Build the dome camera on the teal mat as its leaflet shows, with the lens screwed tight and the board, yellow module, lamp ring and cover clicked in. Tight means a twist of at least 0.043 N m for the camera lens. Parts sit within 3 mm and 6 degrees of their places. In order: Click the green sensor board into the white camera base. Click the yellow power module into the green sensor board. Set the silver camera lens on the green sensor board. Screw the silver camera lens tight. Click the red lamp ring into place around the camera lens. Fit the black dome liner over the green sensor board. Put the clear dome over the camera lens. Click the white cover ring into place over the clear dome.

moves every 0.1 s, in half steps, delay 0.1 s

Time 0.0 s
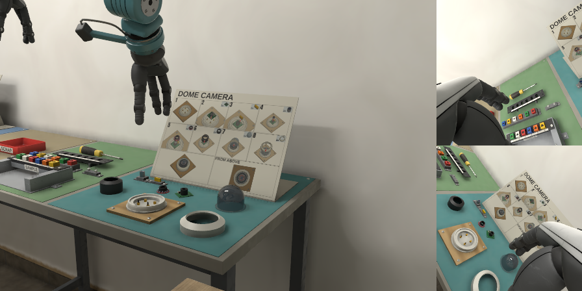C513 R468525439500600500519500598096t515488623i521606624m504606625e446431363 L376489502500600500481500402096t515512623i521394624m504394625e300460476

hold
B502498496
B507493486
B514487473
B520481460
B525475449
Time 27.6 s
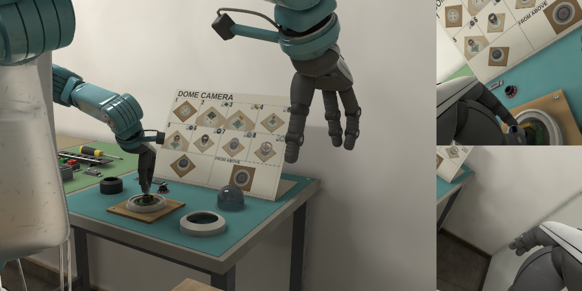C513 R532525375500600500571500570096t515488623i521606624m504606625e471431325 L456578489500600500486500401003t516467624i516442626m507456563e398519511

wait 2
L498504502
L497508504
L500510502
L500510500
L500510500
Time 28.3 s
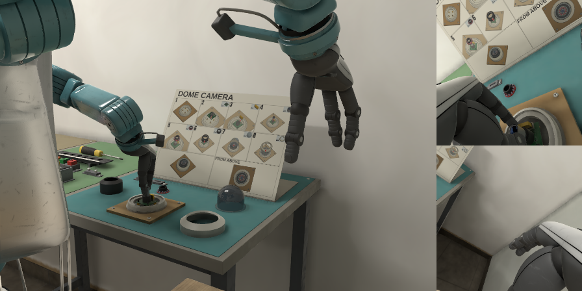C513 R532525375500600500571500570096t515488623i521606624m504606625e471431325 L455580489500600499486499401003t516467624i516442626m507456563e398519511

L500510502
L500500500
hold
hold
hold
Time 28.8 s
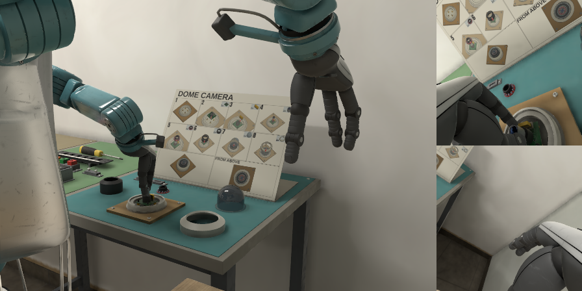C513 R532525375500600500571500570096t515488623i521606624m504606625e471431325 L455580489500600500486500401003t516467624i516442625m507456563e397520511

hold
hold
Le495512497
Le484534489
Le476552479
Le473558472
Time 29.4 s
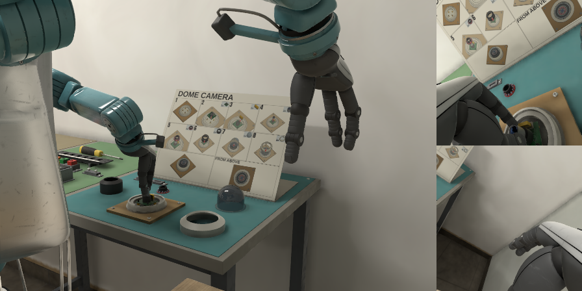C513 R532525375500600500571500570096t515488623i521606624m504606625e471431325 L455580489500600500486500401003t516467624i516442626m507456563e396523510

Le476558469
Le476554465
L500500500e482542470
L500500498502504500500e490518488
L500500498502514500500e492498509
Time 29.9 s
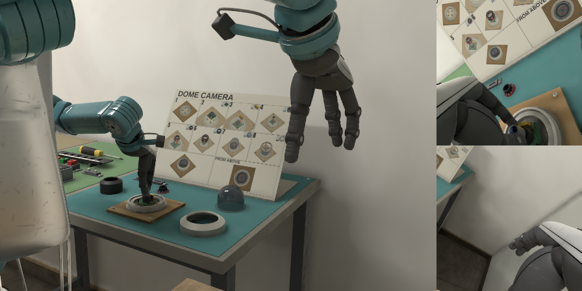C513 R532525375500600500571500570096t515488623i521606624m504606625e471431325 L455580489499600499486499401003t516467624i516442625m507456563e390537502

L500500498500528500500
L500500498498546498500
L500502498498570498500e455470552
L498502498500588500500e440466557
L498500500500596500500
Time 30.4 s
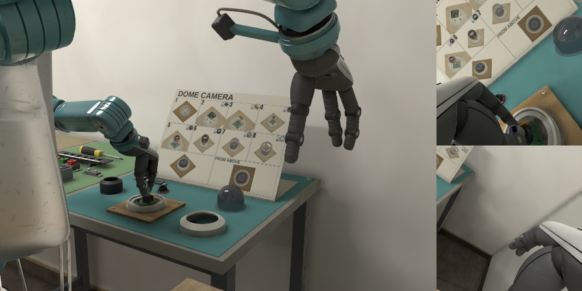C513 R532525375500600500571500570096t515488623i521606624m504606625e471431325 L455580489500600500453500412003t516467624i516442626m507456563e383533509

L498502500500596500500
L498502500498596500500
L498502500498596502500
L498502500498596502500e482434537
L498502500498592502500
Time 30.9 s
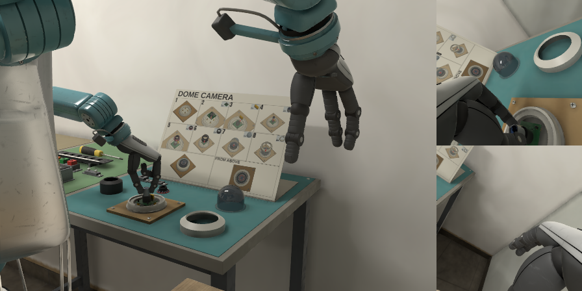C513 R532525375500600500571500570096t515488623i521606624m504606625e471431325 L455580489500600501402500481003t516466624i516441626m507456563e369521521

L498502500498582500500
L498502500500574500500
L498502502500570502500
L500502502500568502500
L500502502500568500500
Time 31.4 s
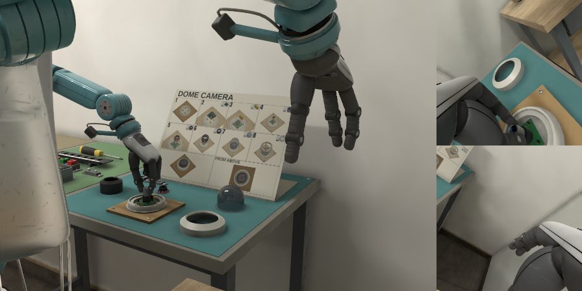C513 R532525375500600500571500570096t515488623i521606624m504606625e471431325 L455580489500600501415500553003t516466624i516441626m507456563e373506527

L498502502500578500500
L498502502500590502500
L500502502500596502500
L500502502500596500500e581506461
L500502500502596500500
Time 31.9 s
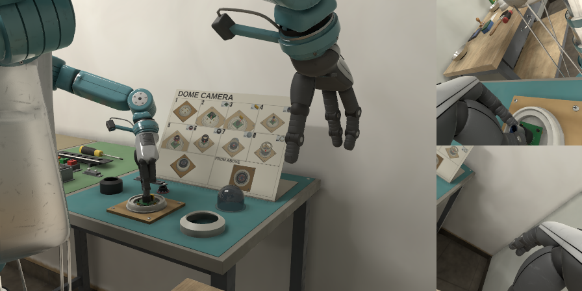C513 R532525375500600500571500570096t515488623i521606624m504606625e471431325 L455580489500600500474500597003t516466624i516441626m507456563e386510522

L500502500502598500500
L500502502502598500500
L500502502502594498500e571488449
L500502502502582500500
L500502502502564500500e544486464
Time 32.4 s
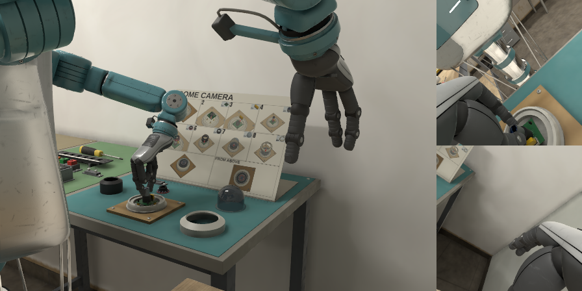C513 R532525375500600500571500570096t515488623i521606624m504606625e471431325 L455580489501600499558500581003t516466624i516441626m507456563e407509509

L500500502500538500500
hold
hold
L500502500502496500500t500491497i502510496m500499500
L500502500502492500500t500496499i501504499
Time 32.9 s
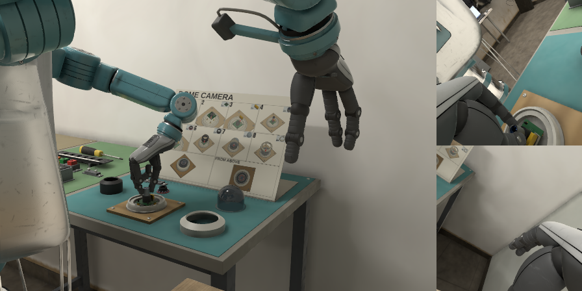C513 R532525375500600500571500570096t515488623i521606624m504606625e471431325 L455580489500600499581500559003t516466624i516441626m507456563e413507504

L500502502500490500500t501500500i500499500m500501500
L500500502500486500500t500501500m500501500
L500500500500470500500t501502500i500498500
L500500498500450498500t500502500
L500500500500426498500t500504500i499495500m500500501e450500547
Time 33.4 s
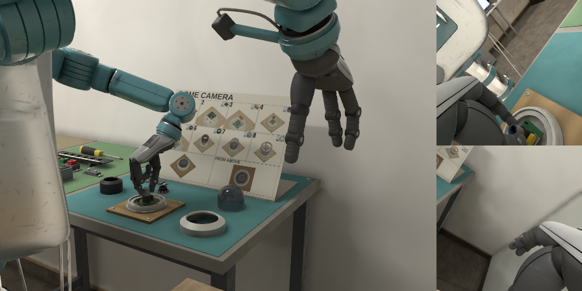C513 R532525375500600500571500570096t515488623i521606624m504606625e471431325 L455580489500600500571500570006t516468624i516439626m507456563e411508506

L500500500500408500500m500500502
L500500502498398500500m500501506
L500500500498396500500e409502555
L500500500498396500500
L500500500500398500500m499500502
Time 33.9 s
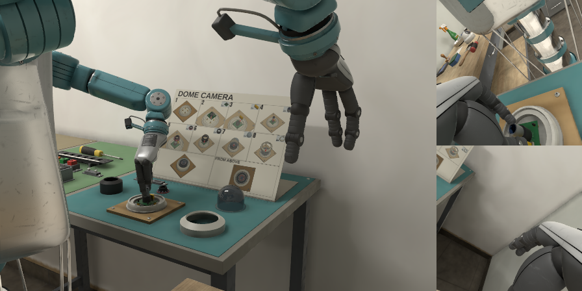C513 R532525375500600500571500570096t515488623i521606624m504606625e471431325 L455580489500600501497499600011t516472624i515434626m507457568e392509519

L498500500500408498500m499500502e433478531
L500498500500420498500m500500502e458460524
L500498500498428498500m500500502
L500500498498436500500i500501499m500500502e494456511
L498500498498444500500m500500502
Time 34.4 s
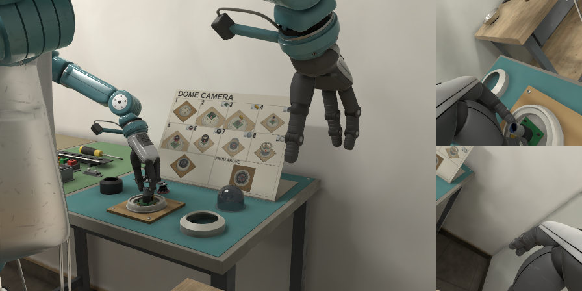C513 R532525375500600500571500570096t515488623i521606624m504606625e471431325 L455580489500600502426499567012t516472624i515433626m507458571e378502527

L500500498498448500500
L500500498498442500500m500499502
L500500500500426500500
L502500502502412500500
L504498503502402498500
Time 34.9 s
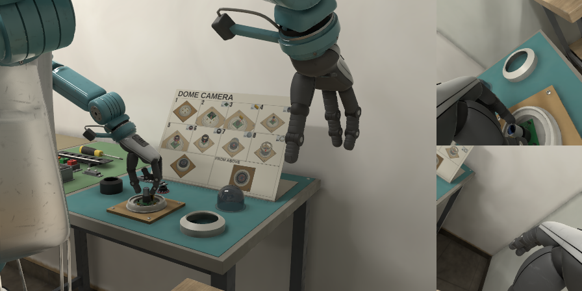C513 R532525375500600500571500570096t515488623i521606624m504606625e471431325 L455580488499600500402499518012t516472624i515434625m507457573e373506527

L504498503500398498500e525564466
L502500502500396498500
L502500500502394500500e563556451
L500502500502394500500
L500502498502400500500
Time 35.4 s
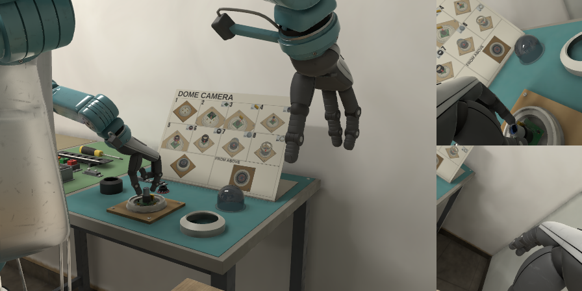C513 R532525375500600500571500570096t515488623i521606624m504606625e471431325 L455580489500600499427500432012t516472624i515434625m507457574e379523518

L500502498502416502500e556536444
L498500498500436502500
L498500500500464502500
hold
hold
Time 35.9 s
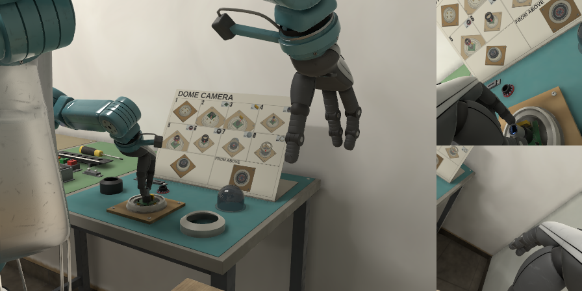C513 R532525375500600500571500570096t515488623i521606624m504606625e471431325 L455580489500600499485499401012t516472624i515434625m507457574e391532505

hold
Lt499497500i500502500
Lt499495500i500504500
Lt500495500
Lt500495500i500504500
Lt501500500i500504500
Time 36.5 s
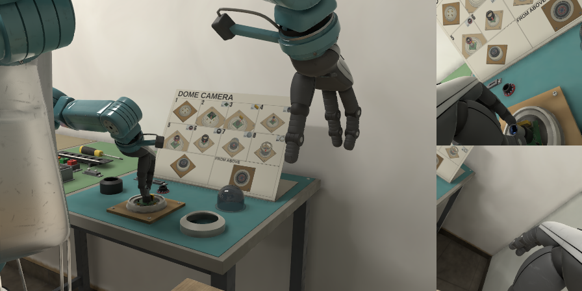C513 R532525375500600500571500570096t515488623i521606624m504606625e471431325 L455580489500600500486500401006t515468624i515437625m506457574e392532505

Lt500499500
Lt501495499i501503499
Lt501490497i501506497m500500497
L500500500500502500500
L502500500500520500500t501490497i501507498m500500497
L502500500500544500500i501508498m500500497
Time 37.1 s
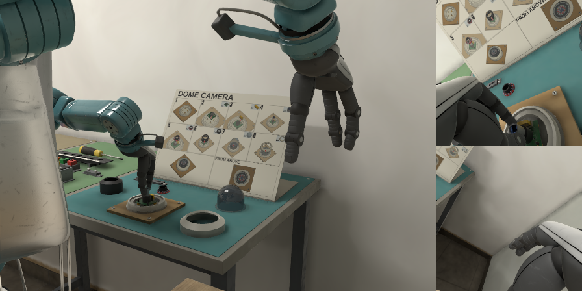C513 R532525375500600500571500570096t515488623i521606624m504606625e471431325 L455580489500600500485499401003t515466624i516439625m507457572e392532505

L502500502500570498500m500500497e462466549
L500500502500586498500t501489497i502510497m500500497
L500500500500594500500t501488496i502510497m500500497
L500500500500596500500m500500497e441448551
L500500500500598500500m500500497
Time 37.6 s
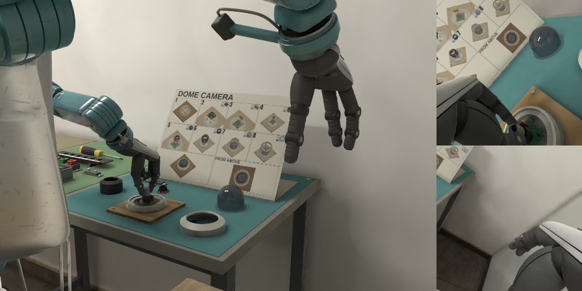C513 R532525375500600500571500570096t515488623i521606624m504606625e471431325 L455580489500600500429500429003t515466624i516440625m507456567e381524517

L500500500498598500500
L500500500498598502500m500499498e473436531
L500500498498594502500
L500500498498578500500
L500500498498564498500e529436510
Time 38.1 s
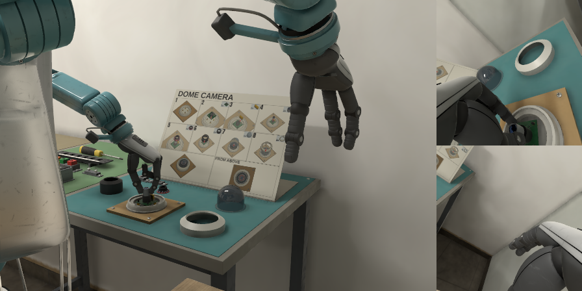C513 R532525375500600500571500570096t515488623i521606624m504606625e471431325 L455580489499600501401499511003t515465624i516440625m507456564e372508526

L498500498500556500500
L500500500500552500500t501493498i501508498m500500499
L502500500500550500500t501496499i500505499e519496496
L502500500500550500500m500500501e497540495
L498500500500550502500t499494498i500505498
